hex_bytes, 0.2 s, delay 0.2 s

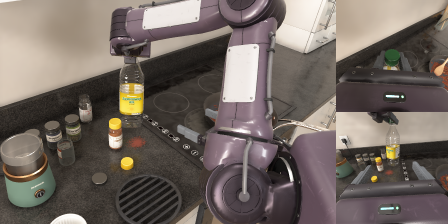R 117 497 675, -71 14 69, 70 0 72, 110. L -80 403 893, -3 51 86, 100 0 3, 35. Camera 1600, 4 57 82, 100 -8 0

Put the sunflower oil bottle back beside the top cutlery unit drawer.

8007FF8008008008000127BE77A8B188E8507AFC38
